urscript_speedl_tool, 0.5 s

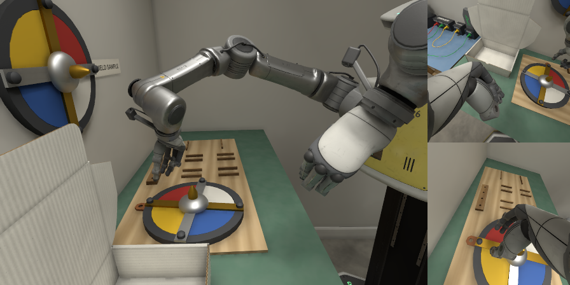R -168 316 630, -33 94 -10, 27 19 94, 43, tips 14 21 134, 26 80 135, 7 80 136, -11 44 71. L 158 207 384, -11 80 59, 75 -32 57, 0, tips 22 -48 87, 19 -52 135, 6 -47 80, -11 -43 72. Base. Camera 452, -1 34 94, 100 4 0

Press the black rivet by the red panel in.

speedl(in_tool([0.038, 0.005, 0.048, 0.03, 0.26, -1.19]), a=5) # right
rq_move(151) # right
set_thumb([0.000, 0.000, 0.000]) # right
set_index([0.000, 0.000, 0.000]) # right
set_middle([0.000, 0.000, 0.000]) # right
set_ring([0.000, 0.000, 0.000]) # right
speedl(in_tool([0.001, 0.000, 0.003, 0.00, 0.01, 0.00]), a=5) # left
rq_move(255) # left
set_thumb([0.000, 0.000, 0.000]) # left
set_index([0.000, 0.000, 0.000]) # left
set_middle([0.000, 0.000, 0.000]) # left
set_ring([0.000, 0.000, 0.000]) # left
set_base([0.000, 0.000, 0.000])
